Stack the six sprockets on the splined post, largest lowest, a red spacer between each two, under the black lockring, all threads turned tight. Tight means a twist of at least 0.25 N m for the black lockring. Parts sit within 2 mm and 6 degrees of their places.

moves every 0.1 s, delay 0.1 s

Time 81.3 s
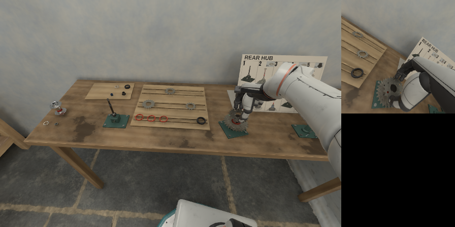C547 R581623367500600501518499598061t522525677i533605678m509609678r485561580l468559572e544535239

hold
hold
hold
hold
hold
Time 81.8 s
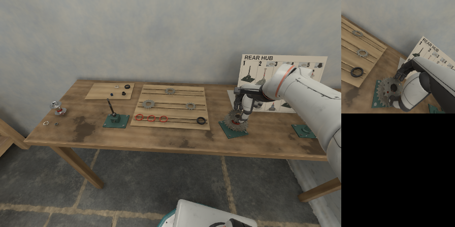C547 R581623366500600501518499598061t522525677i533605678m509609678r485561580l468559572e544535239

R499500500
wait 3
R501500500
R503501501
R504502502
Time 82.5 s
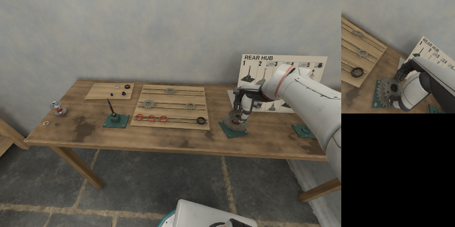C547 R581624367500600501518499598061t522525677i533605678m509609678r485561580l468559572e544535239

R504503502
R502503502
R502504501
R501504500
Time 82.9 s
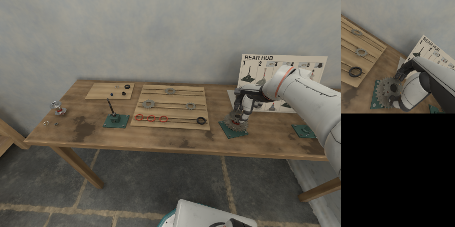C547 R582625368500600501518499598061t522525677i533605678m509609678r485561580l468559572e545535241

R501505499
R500505500
R500506499
R500504499
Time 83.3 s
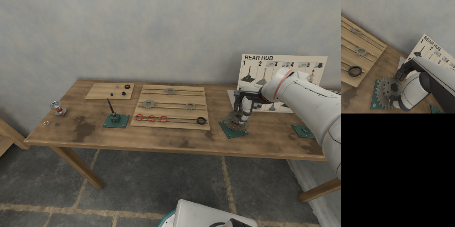C547 R582627368500600501518499598061t522525677i534605678m509609678r485561580l468559572e545535242

R500504500
R500504500
R500505499
R500504499
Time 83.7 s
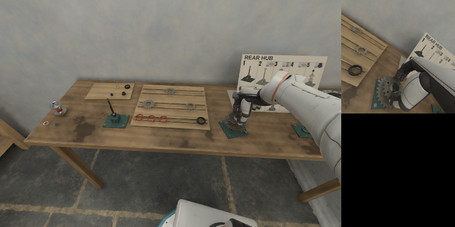C547 R582630368500600501518499598061t522525677i533605678m509609678r485561580l468559572e546534242

R501505499
R501505500
R500505500
R500503499
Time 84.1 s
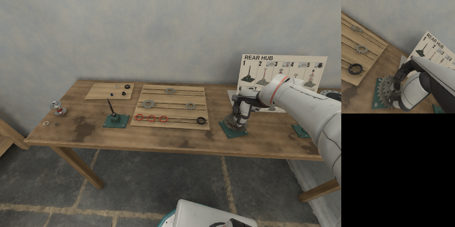C547 R582632368500600501518499598061t522525677i534605678m509609678r485561580l468559572e546534243

hold
hold
hold
Rt501518497i499494499m500490497r500500501l501500501
Rt500508499i500501500m500497499r500499502l501498505
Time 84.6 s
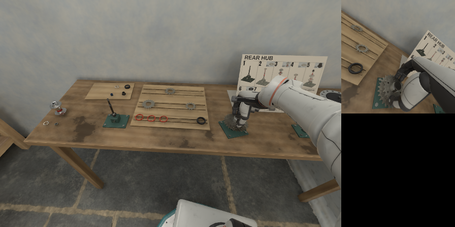C547 R582633368500600501518499598061t522525677i534605678m509609678r485561580l468559572e546534243

Rt499496500i500508500m500504499r500497509l502497510
Rt499492500i500510500m500506499r500498507l501498506
Rt499490500i500510500m500507500
R500500500t500494500m500504500r500500503l500500502
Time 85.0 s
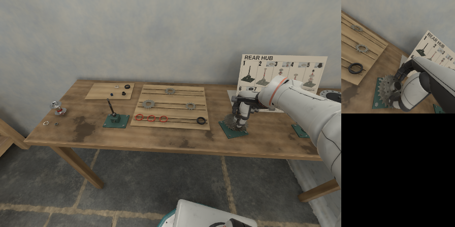C547 R582633368500600501518499598069t521522677i533612678m509613677r486558587l469556581e546534243

Rt500499500i500501500m500501500
Rr500500503l501500502
R500496499r500500503l501500502
R500490499
